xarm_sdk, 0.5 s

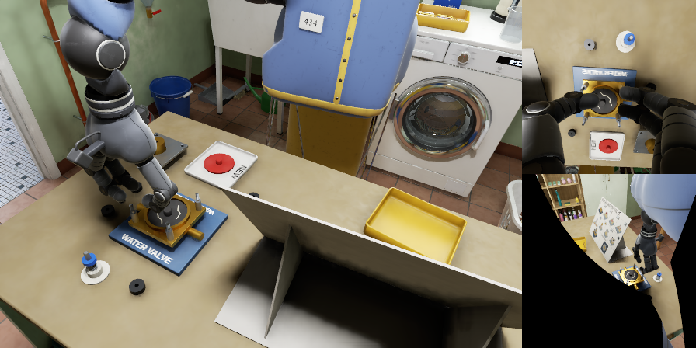R 767 -177 116, 1 0 -100, -13 -99 0, 29, tips 0 -26 158, 15 25 160, -15 25 160. Camera 1090 160 552, -71 -25 -66, -36 93 3
arm.set_servo_cartesian([766.9, -176.7, 115.6, 179.9, -0.3, -7.5])
arm.set_gripper_position(160)
arm.move_thumb(0.0, -26.2, 158.4)
arm.move_index(15.2, 24.8, 160.2)
arm.move_middle(-15.2, 25.0, 160.2)

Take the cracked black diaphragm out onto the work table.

arm.set_servo_cartesian([723.7, -155.0, 102.5, 180.0, 0.3, -7.5])
arm.move_thumb(0.0, -26.1, 158.5)
arm.move_index(15.2, 24.9, 160.1)
arm.move_middle(-15.2, 25.4, 160.1)
